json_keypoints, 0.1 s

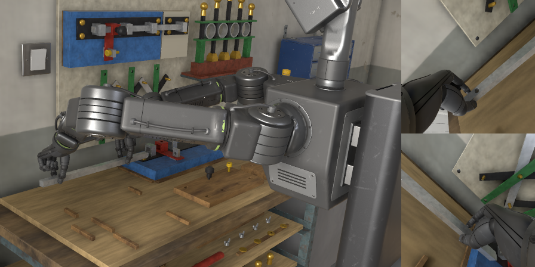R 636 58 84, -1 0 -100, 100 0 -1, 4, tips 13 27 104, 13 50 105, 5 37 54, -8 34 48, -18 34 43. L 635 291 85, -1 0 -100, -100 0 1, 4, tips 13 -28 104, 14 -51 105, 5 -37 54, -8 -33 49, -18 -33 45. Base. Camera -435 1039 636, 60 -74 -30, -76 -65 9
{"right": {"points": [637.1, 58.2, 204.4, 623.6, 57.7, 84.6, 647.5, 57.8, 84.2], "thumb": [12.8, 26.8, 104.4], "index": [13.3, 49.8, 105.4], "middle": [5.5, 36.9, 53.8], "ring": [-8.1, 33.7, 48.4], "little": [-17.9, 34.0, 43.5]}, "left": {"points": [635.8, 291.1, 204.8, 623.4, 291.4, 84.9, 647.0, 291.4, 84.7], "thumb": [13.2, -27.5, 104.0], "index": [14.4, -50.7, 105.0], "middle": [5.3, -36.8, 54.2], "ring": [-8.0, -33.4, 49.1], "little": [-17.9, -33.0, 44.5]}, "base": [0.0, 0.0, 0.000]}

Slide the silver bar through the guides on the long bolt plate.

{"right": {"points": [673.6, 30.2, 201.3, 663.0, 29.9, 81.4, 683.0, 30.0, 81.3], "thumb": [14.7, 45.1, 97.8], "index": [16.9, 31.2, 97.6], "middle": [5.5, 37.9, 53.0], "ring": [-8.1, 34.6, 47.6], "little": [-17.7, 34.4, 43.0]}, "left": {"points": [672.4, 262.7, 201.0, 662.8, 262.9, 81.0, 682.8, 262.9, 81.1], "thumb": [14.6, -44.0, 97.7], "index": [16.4, -33.7, 97.9], "middle": [5.3, -37.2, 53.4], "ring": [-8.1, -33.9, 48.2], "little": [-17.7, -33.5, 44.1]}, "base": [-0.1, 0.0, 0.000]}
